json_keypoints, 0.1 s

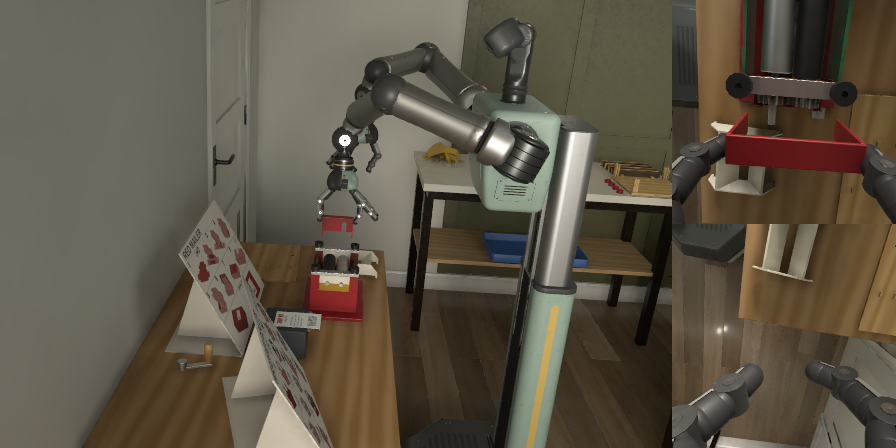R 438 -301 308, 0 1 -100, 97 25 0, 30, tips 0 -24 145, 23 103 129, 0 23 146, -23 103 129. L 493 -84 210, -1 15 -99, 100 0 -1, 87, tips 0 60 143, 23 -103 129, 0 -44 147, -23 -104 128. Base. Camera 478 1834 909, 1 -94 -35, -100 -4 6
{"right": {"points": [437.4, -301.3, 427.5, 413.6, -306.9, 307.5, 461.6, -294.2, 307.6], "thumb": [0.0, -24.3, 144.8], "index": [23.0, 102.6, 129.0], "middle": [0.0, 23.0, 146.5], "ring": [-23.0, 102.7, 128.9]}, "left": {"points": [494.1, -101.5, 328.3, 546.4, -83.5, 209.2, 439.9, -84.0, 210.0], "thumb": [0.0, 60.2, 143.3], "index": [23.0, -102.5, 129.3], "middle": [0.0, -44.0, 147.3], "ring": [-23.0, -103.6, 128.0]}, "base": [0.0, 0.0, 0.000]}

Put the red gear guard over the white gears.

{"right": {"points": [438.1, -298.8, 427.8, 414.1, -304.7, 307.8, 462.3, -292.1, 307.9], "thumb": [0.0, -24.1, 144.8], "index": [23.0, 102.7, 129.3], "middle": [0.0, 22.5, 146.4], "ring": [-23.0, 103.0, 128.6]}, "left": {"points": [493.9, -98.8, 300.2, 539.3, -81.6, 181.3, 447.4, -82.1, 181.6], "thumb": [0.0, 48.7, 143.9], "index": [23.0, -103.7, 128.2], "middle": [0.0, -23.8, 145.1], "ring": [-23.0, -103.7, 127.9]}, "base": [0.0, -0.1, 0.000]}
